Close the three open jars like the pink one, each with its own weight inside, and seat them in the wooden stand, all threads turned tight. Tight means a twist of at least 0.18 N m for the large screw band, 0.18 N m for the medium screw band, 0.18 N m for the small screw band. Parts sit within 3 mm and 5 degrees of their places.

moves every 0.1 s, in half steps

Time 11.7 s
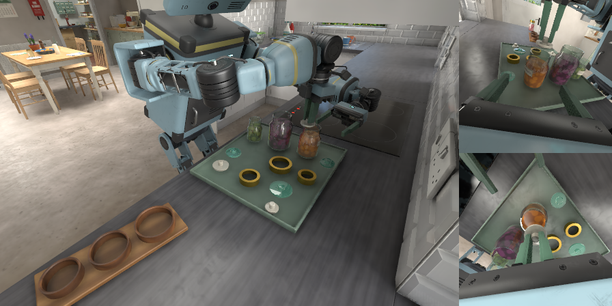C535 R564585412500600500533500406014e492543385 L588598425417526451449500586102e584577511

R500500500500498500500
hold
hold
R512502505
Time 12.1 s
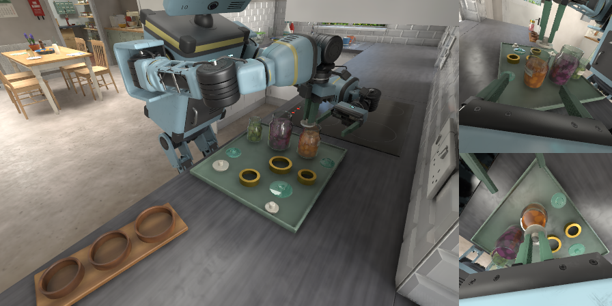C535 R564585412500600500534500406014e492543385 L588598425417526451449500586102e584577511

R524506509
R526508511
R522508509
R512510505
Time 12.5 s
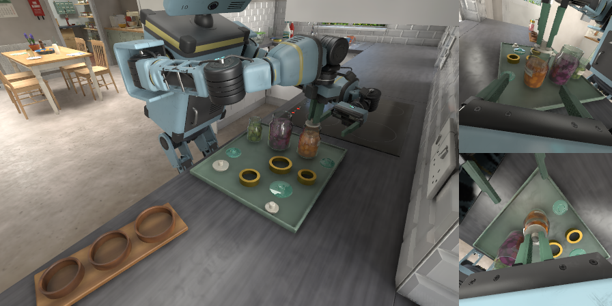C535 R569587414500600500534500406014e496543390 L589598425417526451449500586102e584577511

R504516500
R500524500
R500530500
R500530500
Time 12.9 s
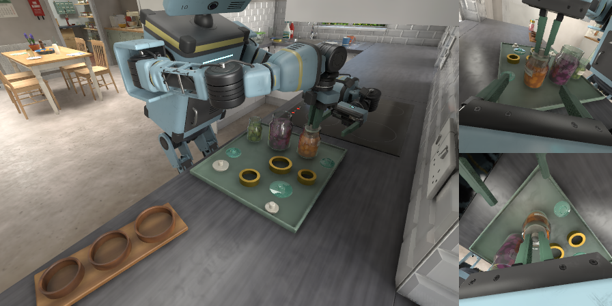C535 R569592414500600500534500406014e496546390 L588598425417526451449500586102e584577511

R500528500
R500522500
R500516500
R500508500
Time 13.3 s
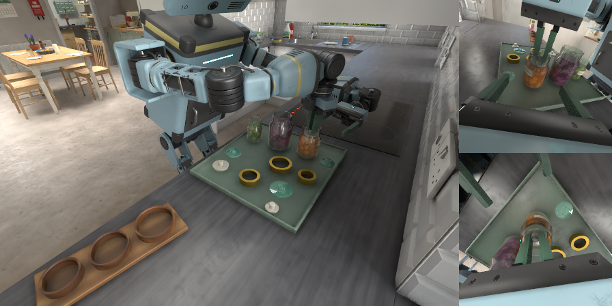C535 R569596414500600500534500406014e496549390 L588598425417526451449500586102e584577511

hold
hold
R500506500500502500510
R500506500500502500506
R500502500500500500500
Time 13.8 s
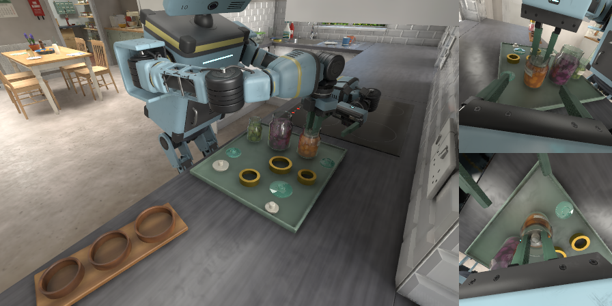C535 R569597414500600500533500406023e496549390 L588598425417526451449500586102e584577511

hold
R500486500
R500466500
R486452499500498498500
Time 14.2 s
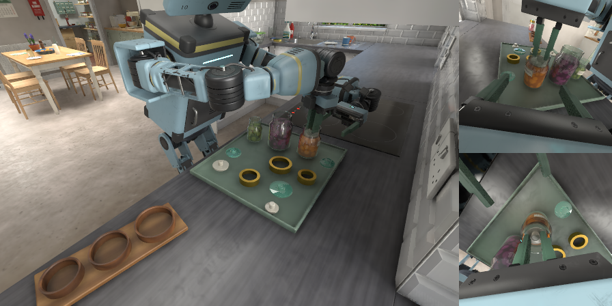C535 R569593414500600500533500406020e496547390 L588598425417526451449500586102e584577511

R464452498502494496500
R438458495502492494500
R414466496502488492500
R398474495504486492500
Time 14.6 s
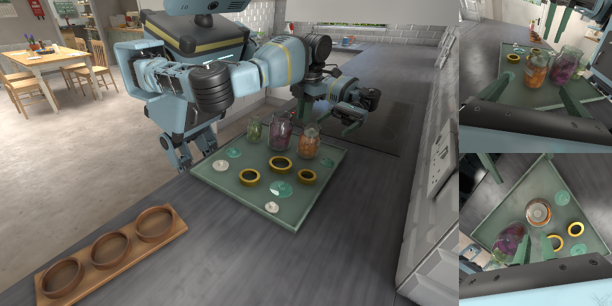C535 R557584414505600501539499408020e486544379 L588598425417526451449500586102e584577511

R394486495506486492500
R394494497506486492500
R394498497504486490500
R394508497504486490500
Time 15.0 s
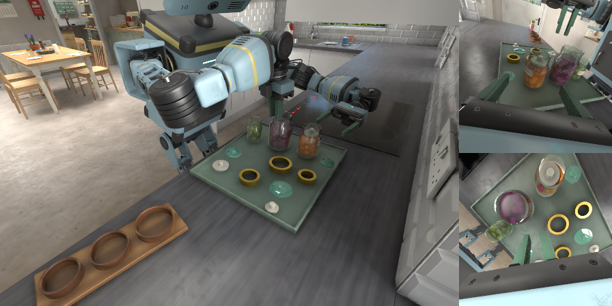C535 R534582413512599506549499413020e467547365 L589598425417526451449500586102e584577511

R394522497506486492500
R402538500508484492500
R414558500508484492500
R426572499508486492500e399540485
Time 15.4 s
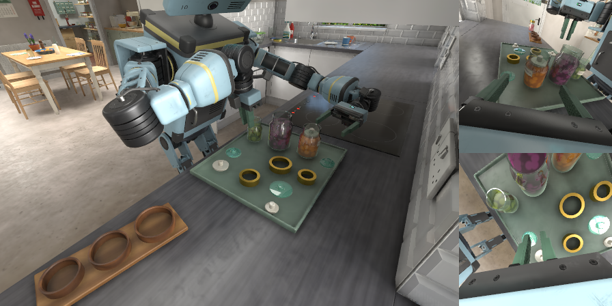C535 R512590413518598513558500419020e445554358 L588598425417526451449500586102e584577511

R434578499506486492500e402536494
R448570500506488494500
R462554500504492496500
R478532501502496498500
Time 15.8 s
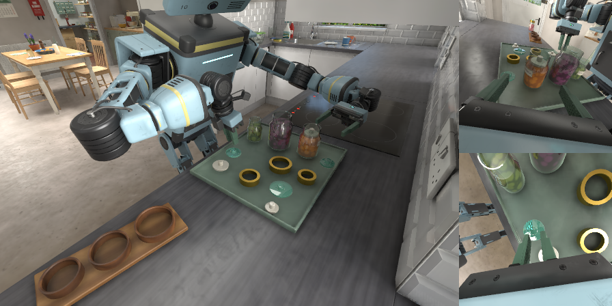C535 R501603413521596518565500424020e427561358 L588598425417526451449500586102e584577511

R490514500
hold
hold
hold
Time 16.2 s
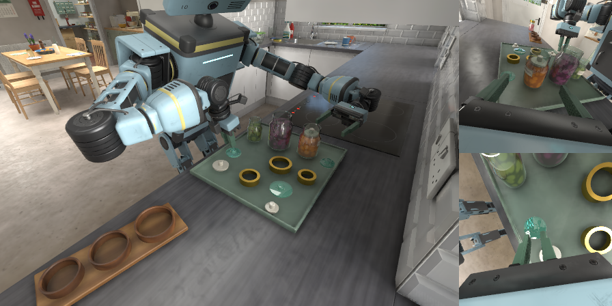C535 R499606413522596519566500425020e425562358 L588598425417526451449500586102e584577511

R508512506500500500522
R513526513
R513530515
R513528513
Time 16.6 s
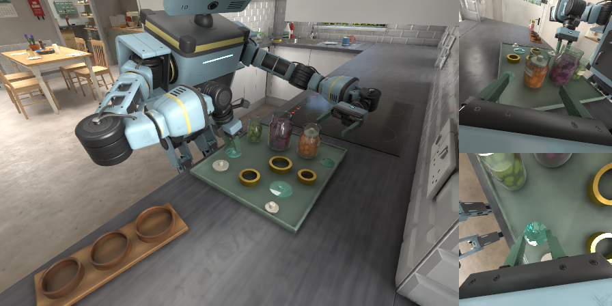C535 R501612415522596519566500425042e428565358 L588598425417526451449500586102e584577510

R512526511
R508520508
R504510504
hold
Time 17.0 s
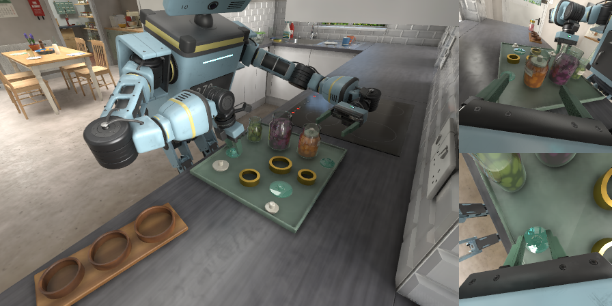C535 R503615417522596519566500425042e430568359 L588598425417526451449500586102e584577510

R500500500
hold
R500500500500500500494
hold
R500500500500500500494
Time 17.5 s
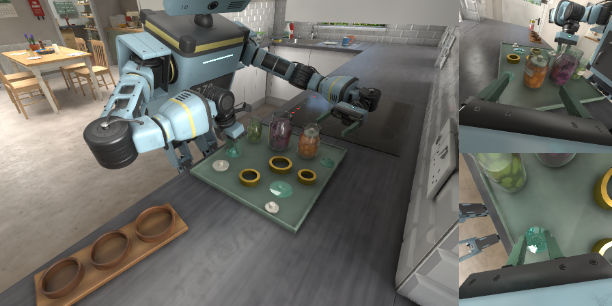C535 R503615417522596519566500425031e430568359 L588598425417526451449500586102e584577511

hold
R500500500500500500494
hold
R500500500500500500494
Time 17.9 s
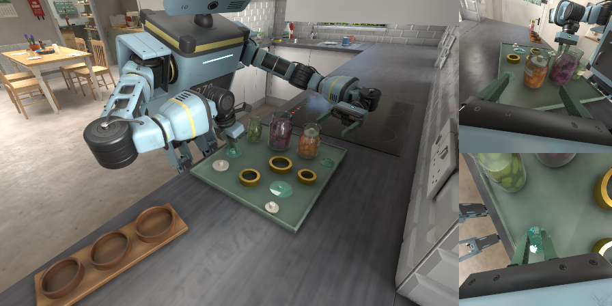C535 R503615417522596519566500425021e430568359 L588598425417526451449500586102e584577511

hold
R500500500500500500494
hold
R502496498500500500494
R506476496
R514452495
